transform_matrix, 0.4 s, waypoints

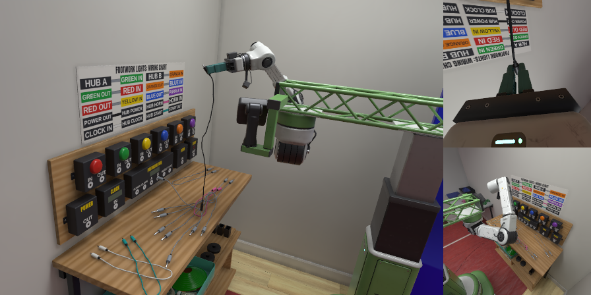R 682 19 658, 80 55 -26, -56 83 0, 11. Base. Camera 210 1095 753, 32 -89 -33, -92 -37 9
matrix: -0.213 -0.565 0.797 0.682 -0.146 0.825 0.546 0.019 -0.966 0.000 -0.258 0.658; gripper: 0.011
base: 0.000 0.000 0.000

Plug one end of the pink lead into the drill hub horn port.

matrix: -0.207 -0.603 0.770 0.679 -0.156 0.798 0.583 0.063 -0.966 0.001 -0.259 0.665; gripper: 0.000
